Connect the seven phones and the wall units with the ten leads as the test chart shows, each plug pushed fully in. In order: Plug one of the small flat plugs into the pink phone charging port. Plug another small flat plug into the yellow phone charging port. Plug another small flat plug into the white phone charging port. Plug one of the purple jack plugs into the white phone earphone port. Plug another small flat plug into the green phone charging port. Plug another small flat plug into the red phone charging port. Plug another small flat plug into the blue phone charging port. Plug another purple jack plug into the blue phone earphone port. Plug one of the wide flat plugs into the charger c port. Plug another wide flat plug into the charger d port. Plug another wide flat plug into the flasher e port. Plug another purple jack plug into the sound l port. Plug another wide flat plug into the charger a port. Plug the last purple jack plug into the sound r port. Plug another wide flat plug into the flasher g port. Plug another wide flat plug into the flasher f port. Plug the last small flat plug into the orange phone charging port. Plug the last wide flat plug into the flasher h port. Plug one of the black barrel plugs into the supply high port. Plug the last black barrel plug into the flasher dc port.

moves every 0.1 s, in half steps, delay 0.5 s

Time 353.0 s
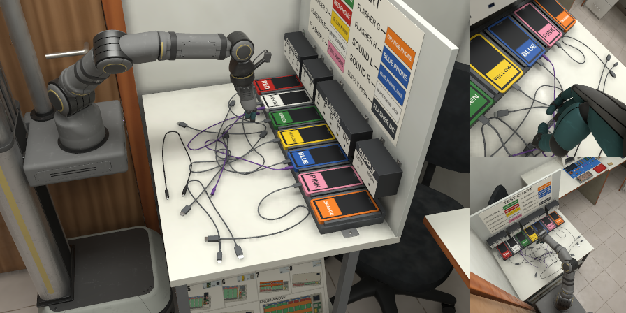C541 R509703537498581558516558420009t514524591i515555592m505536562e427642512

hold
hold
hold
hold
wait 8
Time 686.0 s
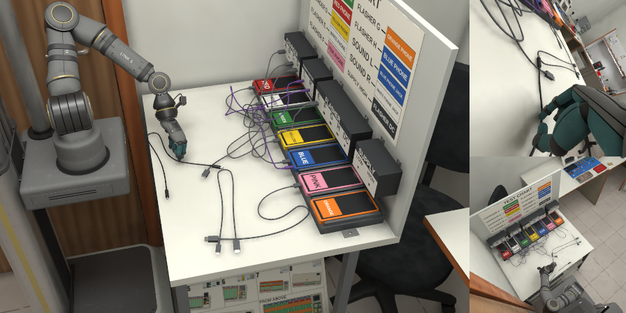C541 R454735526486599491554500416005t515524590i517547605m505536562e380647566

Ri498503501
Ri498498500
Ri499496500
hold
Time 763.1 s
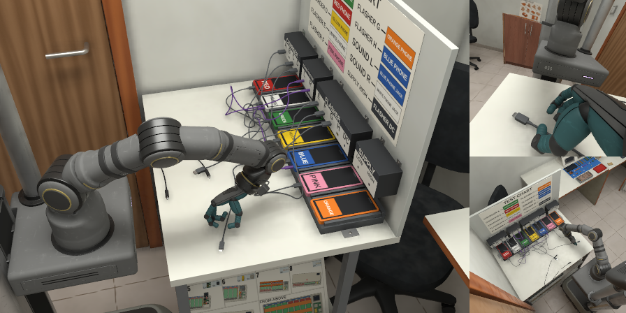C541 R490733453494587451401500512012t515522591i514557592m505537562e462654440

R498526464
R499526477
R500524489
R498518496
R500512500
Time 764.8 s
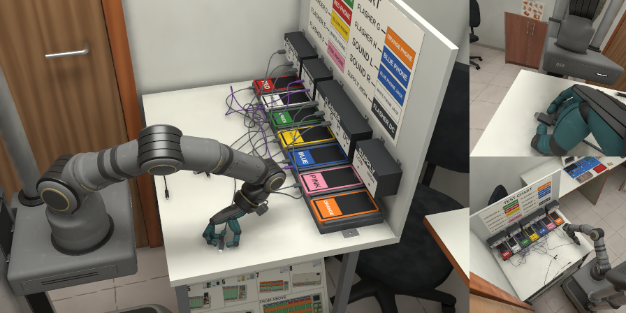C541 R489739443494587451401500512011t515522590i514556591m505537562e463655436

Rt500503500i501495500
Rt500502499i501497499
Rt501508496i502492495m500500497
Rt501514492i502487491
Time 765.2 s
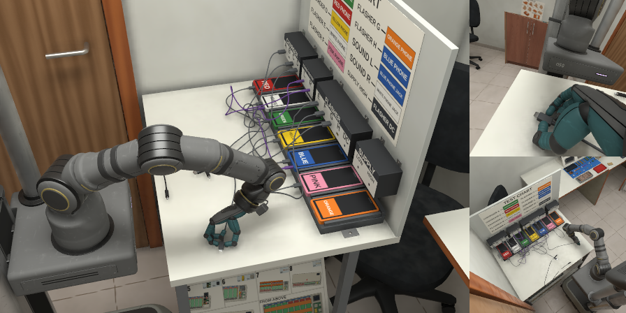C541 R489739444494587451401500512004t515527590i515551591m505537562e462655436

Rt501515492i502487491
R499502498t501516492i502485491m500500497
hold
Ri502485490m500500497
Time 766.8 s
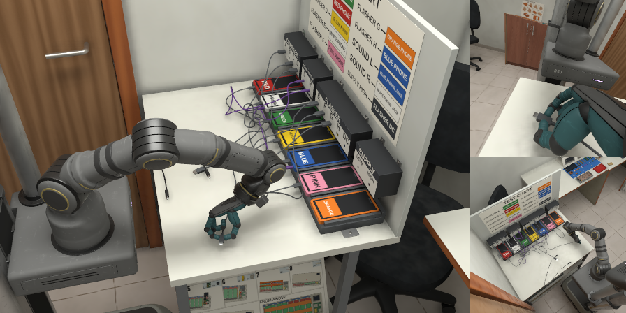C541 R489731443494587451401500512002t515528590i516548592m505537553e460651436

hold
R507490501500490500500
R515480504502476499500
R524470509502462499500
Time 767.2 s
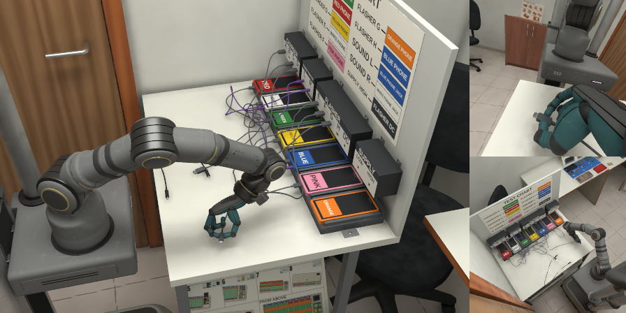C541 R489731443494586450401500512003t515528590i516548592m505538553e460650436

R530466513501454502500
R533464516501448502500
R536466517500446500500
R536470517500444500500
R536474517500444500500
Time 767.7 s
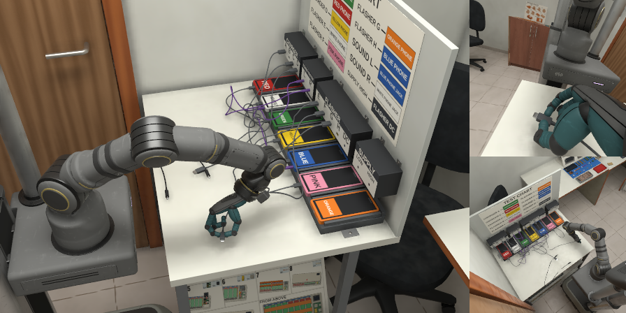C541 R491729444498587450400500504003t515528590i516548592m505538553e459649438

R538478517500446500500
R539480516501446502500
R542484517501446502500
R542488517500444500500
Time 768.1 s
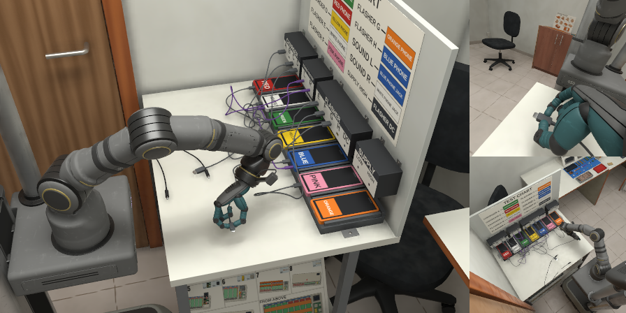C541 R497724446511587452403500477003t515528590i516548592m505538553e458647441

R542494517500444500500
R542496517500446500500e492492497
R545500518501446502500
R546504517501446502500
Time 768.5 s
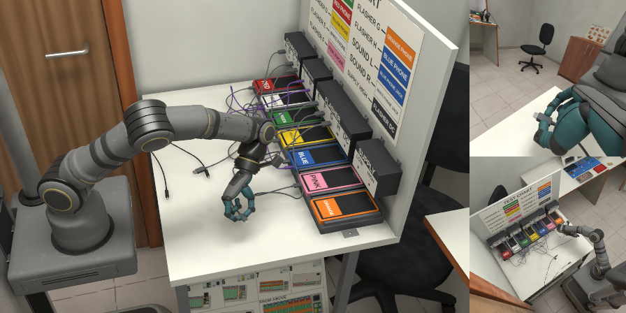C541 R504720449525587458415499447002t515528590i516548592m505538553e457645444

R548508516500444500500
R548512516500444500500t501509496i500491495
R548516516500444500500t502510495i501490494
R550520515500446500500t502512494i503488494
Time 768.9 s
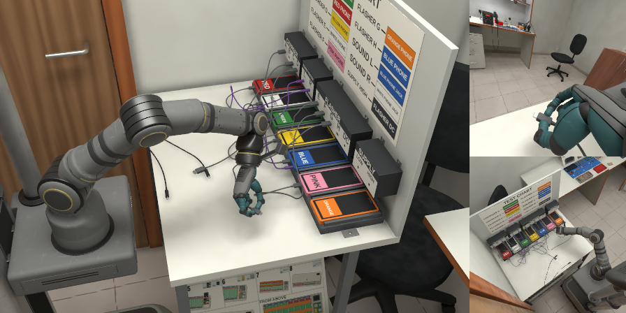C541 R511718453537588469437499422002t515528590i516548591m505538553e455643445

R552524515500446500500t502514492i503487492
R554528514501448502500t501516491i503486491
R561536515501454502500
R565542515502466499500
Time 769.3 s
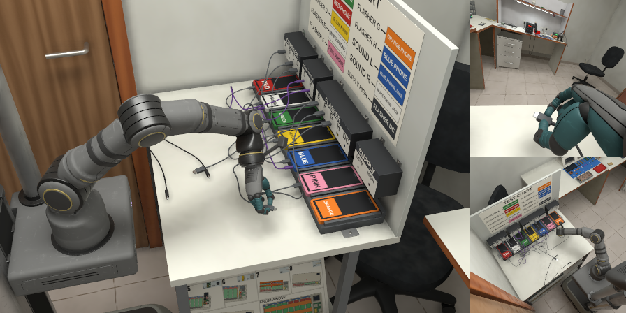C541 R521720457545588484470498405003t516528590i515548591m505538553e455643444

R560544513502480499500i503485490
R549538512
R531526506
hold
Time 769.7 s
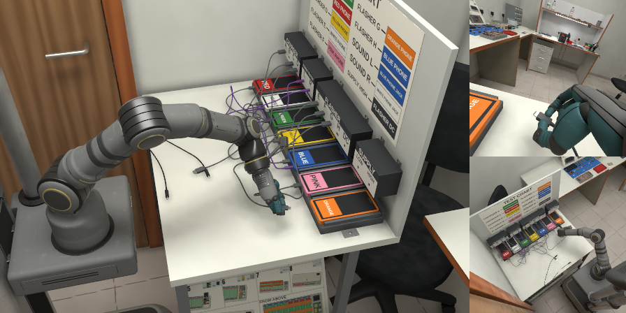C541 R529724459547588497498498400002t517528590i515548592m505538553e455643443

Rt501514492i503487491
Rt500510495i502491495
Rt500507496i502493496
Ri501493496
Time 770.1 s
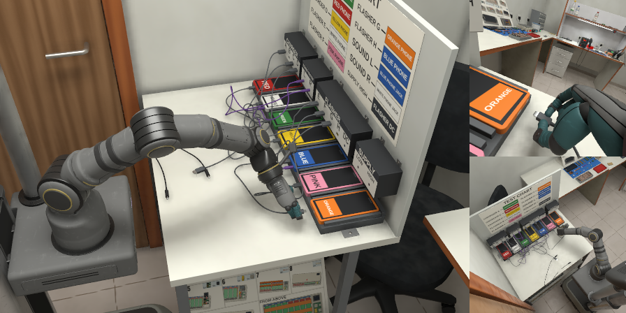C541 R539731462546589505514498401002t516528590i516548592m505538553e460650443

hold
Rt500507497
R502498499498496501500
R506498499497488503500
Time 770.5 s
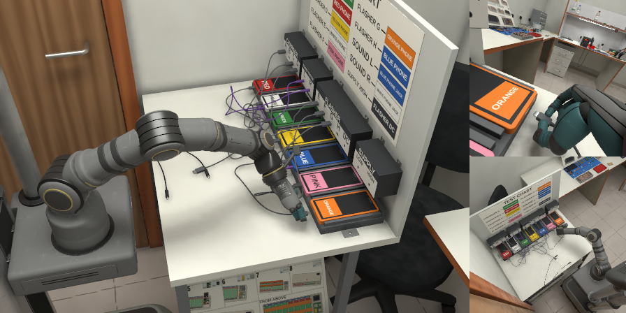C541 R541732463546589505514499401002t517528590i516548592m505538553e461652444

R508498499495482504500
R511500500496480506500
R512500502498482505500
hold
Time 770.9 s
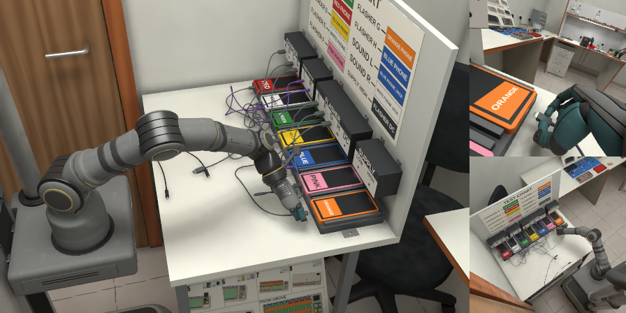C541 R541732463546588505514499401003t516528590i516548592m505538553e461652444

hold
R501500497500498500500
hold
hold
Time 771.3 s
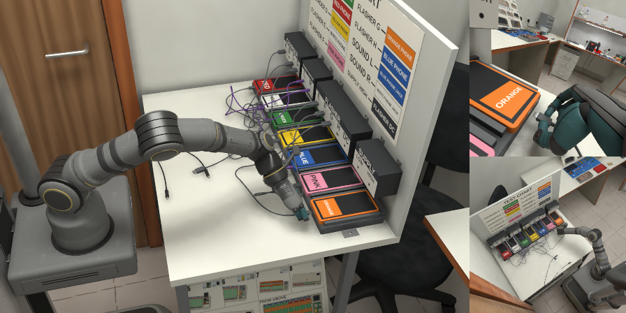C541 R542732463544590507523497403003t516528590i516548592m505538553e461651443

R500498500
hold
hold
hold
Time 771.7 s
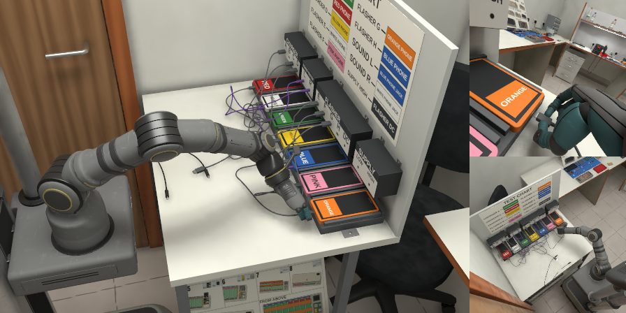C541 R543733463542590509528497404003t516528590i516548592m505538553e461651442

hold
hold
hold
hold
hold
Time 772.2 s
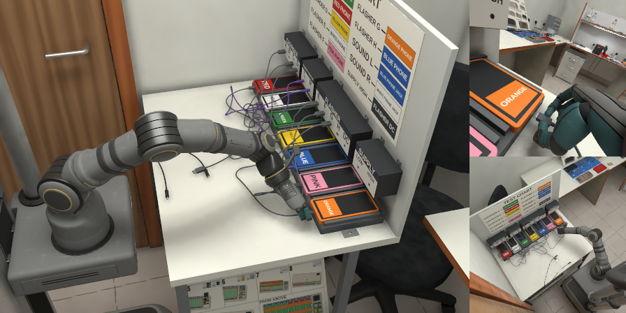C541 R543732463542590509528497404003t516528590i516548592m505538553e461651442

hold
hold
hold
hold
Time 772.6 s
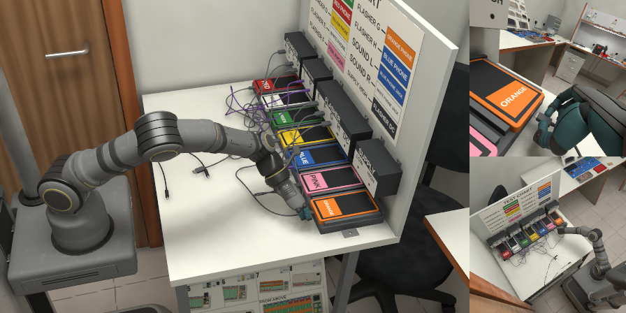C541 R543732463542590509528497404003t516528590i516548592m505538553e461651442

hold
hold
hold
hold
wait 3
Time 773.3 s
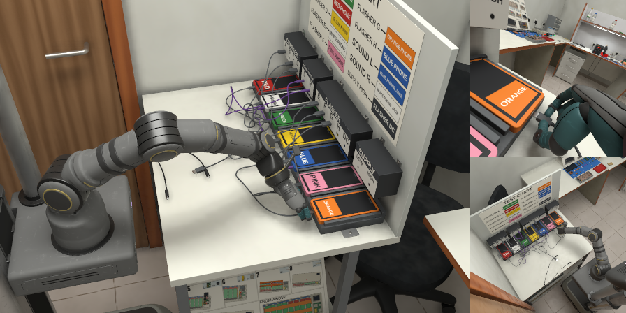C541 R543732463542590509528497404003t516528590i516548592m505538553e461651442

hold
hold
hold
hold
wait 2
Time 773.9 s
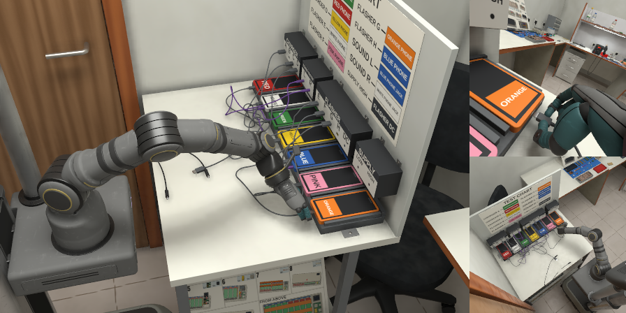C541 R543732463542590509528497404003t516528590i516548592m505538553e461651442

hold
hold
hold
hold
R500500500502506499500
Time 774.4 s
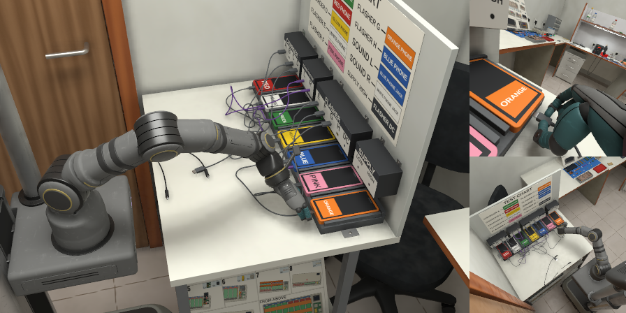C541 R543732463542590509528497404003t516528590i516548592m505538553e461651442

R500500500502510499500
hold
R503498501
R505498502
R507498501499500498500
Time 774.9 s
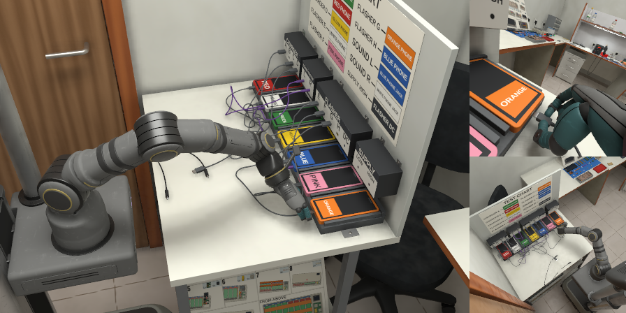C541 R543732463542590509528497404003t516528590i516548592m505538553e461651442

R507500501492500497500
R504500500485500496500
R504502500481500495500t501509496i502491495
R503500503483500496500t501511495i502490494
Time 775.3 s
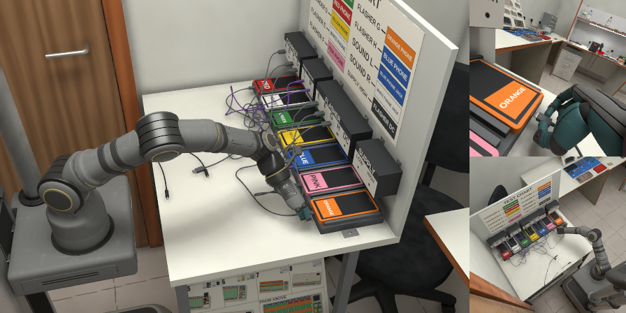C541 R544732463543590508523497403003t516528590i516548592m505538553e462652443

R504500500496500500500t501513494i501488493
R503500503510500502500t502513493i500487491
R503500501524500505500t503515492i499485490
R504502498529500507500t504516491i502484489e494494461
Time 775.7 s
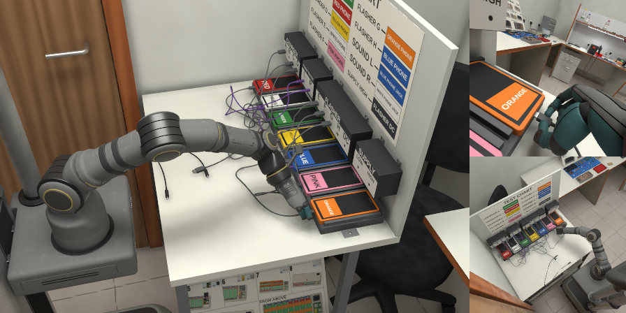C541 R544732463544590504523493403003t515528590i516548592m505538553e462653445

R503500497529500507500i503485490
R503500497524500505500
R504500498510500502500
R504500500495500498500
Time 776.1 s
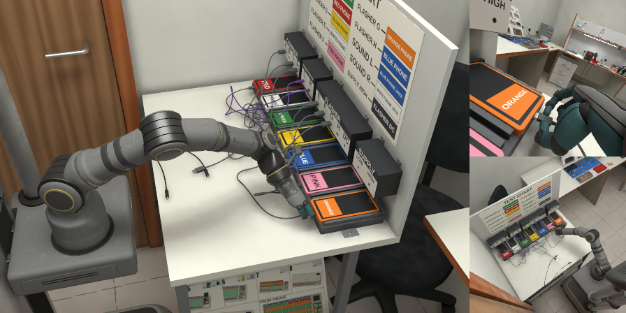C541 R545732463545589500523489403002t514528590i517548592m505538553e463654446

R504500500486500497500
R505500502483500496500
hold
R504500500493500499500
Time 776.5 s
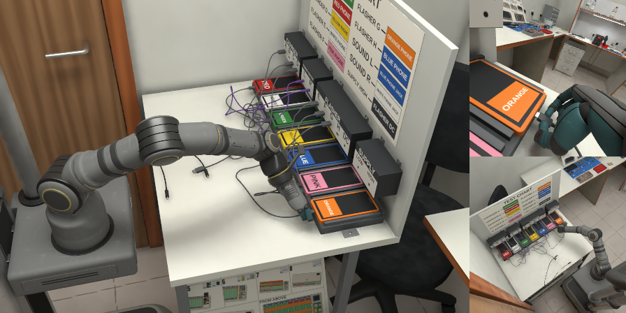C541 R545733464542590515523505403003t515528590i515548592m505538553e462653440

hold
hold
hold
hold
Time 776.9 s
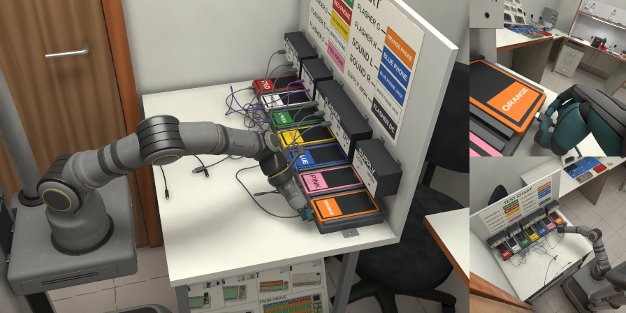C541 R545733464543590510523499403003t515528590i515548592m505538553e462654443

hold
Rt503520487i504481486
R504498500t504521487i505481485
Rt504522486i505479484
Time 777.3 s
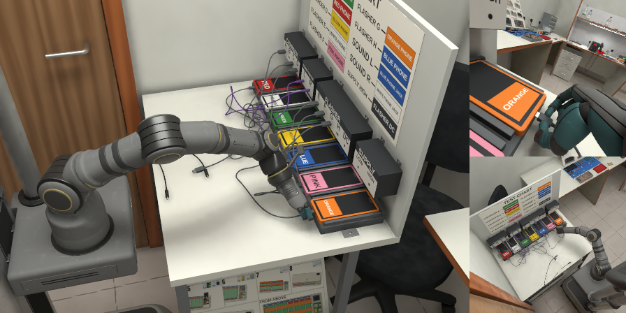C541 R545733464543590508523497403003t515528590i516548592m505538553e462654443

R507498501
R510500502
R511500504
R511500504
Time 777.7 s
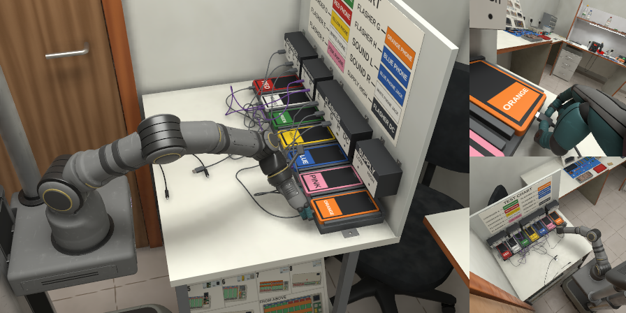C541 R545733463543590508523497403003t515528590i516548592m505538553e462654443

R512500503
hold
hold
hold
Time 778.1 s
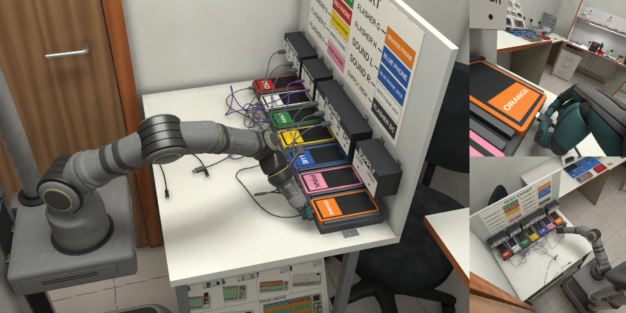C541 R545733464543590508523497403002t515528591i515548592m505538553e463654443

R507500501
R506500499
hold
hold
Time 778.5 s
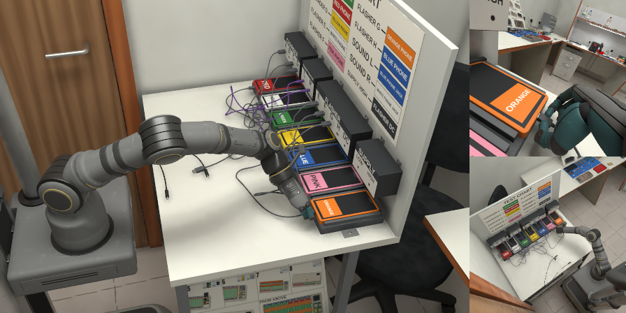C541 R546733464543590508523497403002t515528591i515548592m505538553e463655444

hold
hold
hold
R507498501
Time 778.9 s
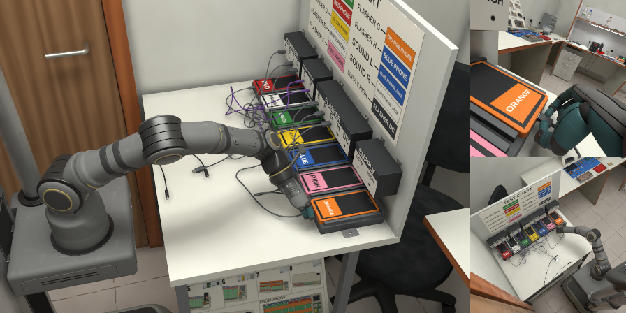C541 R546732464543590508523497403002t515528591i515548592m505538553e463654444

R508498503
hold
hold
hold
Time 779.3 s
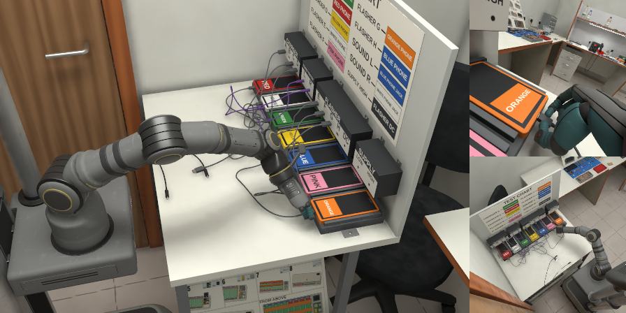C541 R546732464543590508523497403002t515528591i515548592m505538553e463654444

hold
hold
R505500502t503516491i503485490
R502500499t501504498i501496498
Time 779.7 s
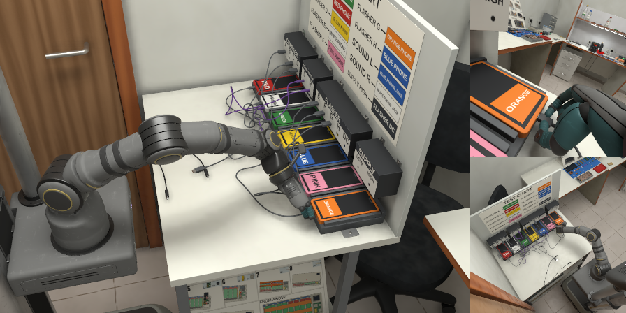C541 R546732464543590508523497403002t515528591i515548592m505538553e463654444

Rt500499500i500501500
R499500498t500498500i499502500
R494500496t500497500i499502500
R487502495t500497500i500502500
R478504494t499495500i499506500m500499502
